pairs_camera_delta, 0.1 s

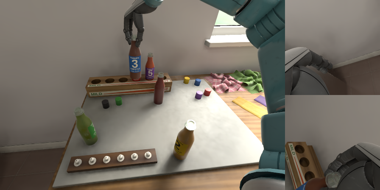R -28 -192 453, -3 76 65, -64 -52 57, 18, tips 16 30 124, 23 64 125, 6 63 126. L -486 153 8, 0 78 63, 58 51 -63, 96, tips 15 12 123, 21 -106 124, 4 -106 125. Base. Head -36 39. Camera 447, 0 -78 -63

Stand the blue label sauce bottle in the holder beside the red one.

R: position x=-37 y=-27 z=+31 rotation rx=+0.5 ry=-1.1 rz=-0.9 grip=-15 thumb thumb_x=+1 thumb_y=+16 thumb_z=-5 index index_x=-1 index_y=-7 index_z=-2 middle middle_x=+0 middle_y=-8 middle_z=-3 | L: position x=+0 y=+0 z=+0 rotation rx=+0.0 ry=+0.1 rz=+0.0
